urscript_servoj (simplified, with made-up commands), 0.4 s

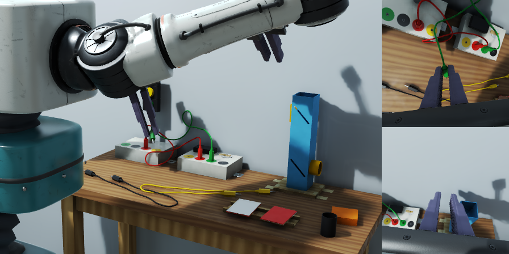R joints 136 62 -122 114 -109 60 59, 588 -310 326, 77 -2 -64, -3 -100 0, 20. L joints 78 16 -76 87 -107 83 -87, 524 -19 118, 19 -24 -95, 38 -87 30, 13. Torso joints 308. Base. Camera -644 -724 493, 86 44 -26, 46 -89 2
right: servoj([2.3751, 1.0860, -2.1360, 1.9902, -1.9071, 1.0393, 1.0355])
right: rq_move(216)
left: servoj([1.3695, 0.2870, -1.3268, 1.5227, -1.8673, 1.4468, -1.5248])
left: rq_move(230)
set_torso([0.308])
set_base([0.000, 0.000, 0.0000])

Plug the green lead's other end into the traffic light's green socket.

right: servoj([2.3756, 1.0848, -2.1358, 1.9898, -1.9066, 1.0405, 1.0359])
left: servoj([1.3681, 0.4456, -1.3572, 1.7478, -2.0404, 1.3836, -1.6509])
left: rq_move(255)
